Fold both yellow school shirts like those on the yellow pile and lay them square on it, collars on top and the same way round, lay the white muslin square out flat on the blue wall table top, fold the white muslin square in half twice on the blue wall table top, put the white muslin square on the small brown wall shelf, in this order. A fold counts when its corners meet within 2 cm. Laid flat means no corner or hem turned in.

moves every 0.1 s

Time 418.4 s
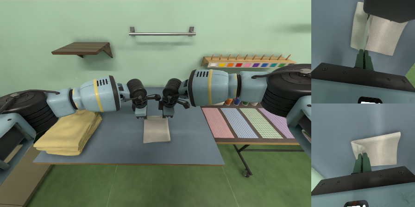C543 R518617347490598517501517401003e585537299 L492615345510598517502517401003e420553297 E500543

R500501501
hold
hold
R501502495504500500500 L501502495504500500500
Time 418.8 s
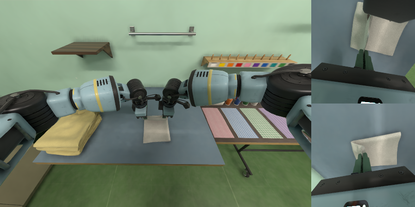C543 R518617346490598517501517401003e585537299 L492615345510598517502517401003e420553297 E500543

R502504491508500500500 L502504490508500500500
R502505488509500500500 L501505488509500500500
R501506488509500500500e508500498 L501505488509500500500
R497506489507499500500e517530498 L501505491508500500500
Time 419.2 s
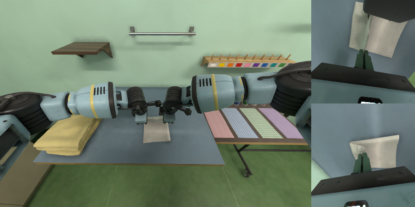C543 R519619342490595529501529404003e589535298 L492617341510595529502529404003e416554296 E500543

R500504492506499500500e524554496 L501504493506501501500
R504504496506501500500e520549494 L501504493505500501500e497512498
R503503495507501500500e514542492 L502504492506500500500e495527494
R501505491507500500500e511544489 L501506490507500500500e495540490
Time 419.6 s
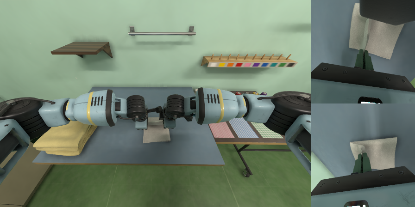C543 R519620339490592538501538408003e596555296 L493619337510592538501538407003e414560294 E500543

R502508490507500500500e510545487 L501508489508500500500e496543488
R502509490508500500500e507541486 L502508489508500500500e498539487
R502509490508500500500e505536486 L502508490508500500500e499534487
R500508491508500500500e504532486 L501508490508500501500e500530486
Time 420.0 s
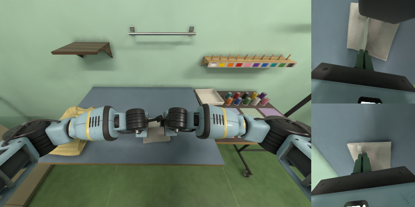C543 R520624334490587548501548412003e600573290 L494622333510587548501548413003e413577289 E500543

R500508491508500500500e503528487 L500508490507500501500e500527487
R501506492507501500500e503522488 L501507491507500500500e499521489
R501506492506501500500e502519489 L501507492506500500500e499518490
R500506492505500500500e502517489 L501507492505500500500e500516490
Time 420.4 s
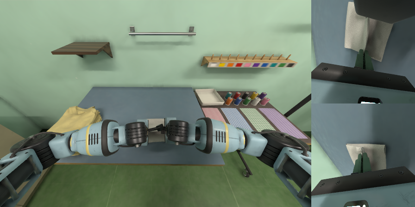C543 R520627331490582557501557418003e601584285 L494626329509582557501557418003e413587283 E500543

R501506492505500500500e502516490 L500507492505500500500e500516490
R501505493505500500500e502515490 L500506493506500500500e499515490
R500504495504500500500e501511492 L500505495504500500500e500510492
hold
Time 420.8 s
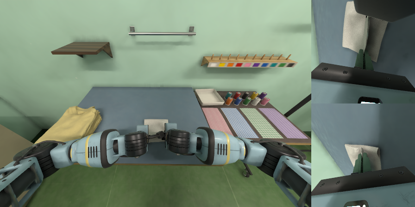C543 R520629328490578562501563422003e602590281 L494628326509578563501563422003e413593279 E500543

hold
hold
hold
R500501500497500500500 L500500498497500500500
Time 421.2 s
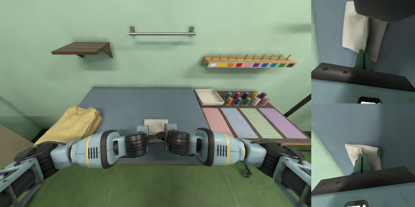C543 R520629327490577563501563422003e602590280 L494628326509577563501563422003e413593279 E500543

R500501499495500500505 L500500496495500500504
R500500499496500500500 L500500497
R500500500498500500505 L500500499498500500506
hold
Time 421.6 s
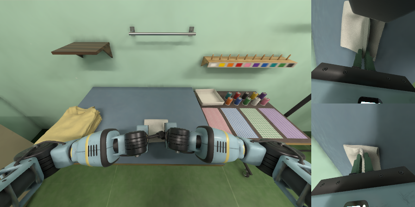C543 R520630327490581558501559419009e601590281 L494629325509581558501559419009e413593279 E500543

R500499500500500500505 L500500500500500500505
L500501500500500500500
R500499499499500500500 L500501499499500500500
R500500496497500500500 L500500497497500500500
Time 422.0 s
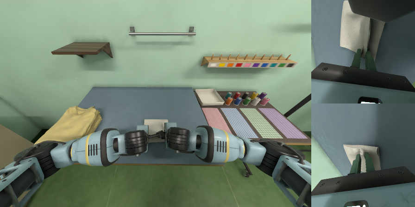C543 R520629327490581558501558419014e601589281 L494629324509581558501558419014e413593279 E500543

R500500493496500500500 L500499495496500500500
R500499490495500500500 L500499493495500500500
R500499489495500500500 L500498491495500500500
R500498490495500500500 L501497491495500500500
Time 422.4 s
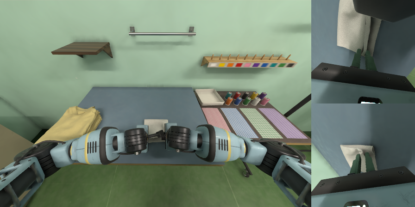C543 R520629323490585552501552415014e601589281 L494628321509585552501552415014e413592280 E500543

R500497492494500500500 L500497492494500500500
R500492495492500500500 L500492495492500500500
R501487496491500500500 L499488497491500500500
R501485497491500500500e498488509 L499486498490500500500
